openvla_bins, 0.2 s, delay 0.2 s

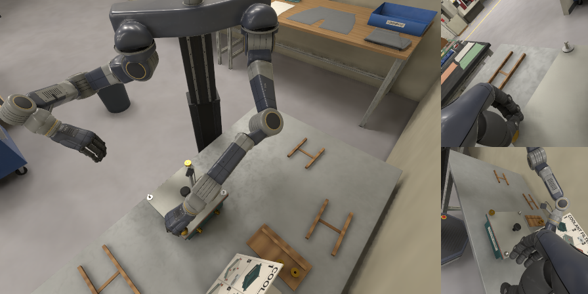R -437 19 794, 5 65 76, 100 0 -6, 40, tips 15 19 124, 21 74 126, 4 74 125, -13 75 122, -28 76 109. L -142 278 812, 5 64 76, 93 -31 20, 0, tips 16 -52 117, 23 -55 124, 5 -57 124, -10 -43 56, -22 -42 51. Base. Camera 916, -5 -65 -76

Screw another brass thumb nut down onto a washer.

128 128 128 128 128 128 106 128 128 128 128 128 128 128 128 128 128 128 128 128 128 128 125 127 128 128 128 129 1 128 127 128 128 128 128 128 129 128 128 128 128 128 128 128 128 128 128
